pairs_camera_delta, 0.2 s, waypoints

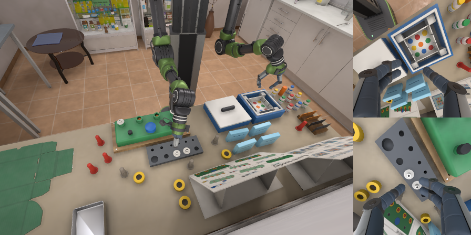R 4 112 789, -4 62 78, 20 -76 61, 28, tips 0 -23 146, 12 22 146, -12 22 147. L 508 -182 941, -4 63 78, 96 24 -15, 44, tips 0 31 145, 12 -30 147, -12 -30 147. Base. Camera 814, 4 -63 -78

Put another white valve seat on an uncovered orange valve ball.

R: position x=+1 y=+22 z=+3 rotation rx=-0.5 ry=+0.1 rz=+0.0 grip=-1 thumb thumb_x=+0 thumb_y=+0 thumb_z=+0 index index_x=+0 index_y=+0 index_z=+0 middle middle_x=+0 middle_y=+0 middle_z=+0 | L: position x=+0 y=+0 z=+0 grip=+1 thumb thumb_x=+0 thumb_y=+0 thumb_z=+0 index index_x=+0 index_y=+0 index_z=+0 middle middle_x=+0 middle_y=+0 middle_z=+0 | base forward=+0 left=+0 turn_left=+0.0
